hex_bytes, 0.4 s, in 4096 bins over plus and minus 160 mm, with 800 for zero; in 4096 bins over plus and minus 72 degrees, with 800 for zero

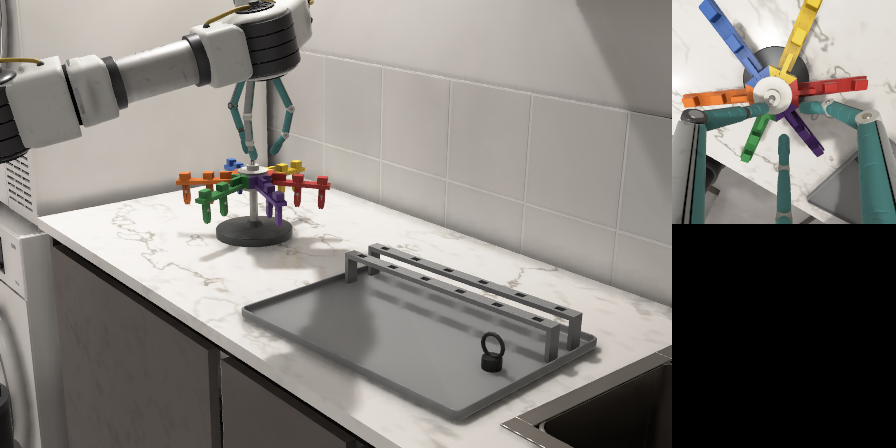R -145 412 1712, 0 100 -1, 75 -1 -66, 44, tips 0 -28 199, 25 14 200, -24 14 200. Base. Camera 588, 0 31 95, 100 0 0

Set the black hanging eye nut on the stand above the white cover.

6D8C7287E80580488FBFB800800800800800800800800800800800800
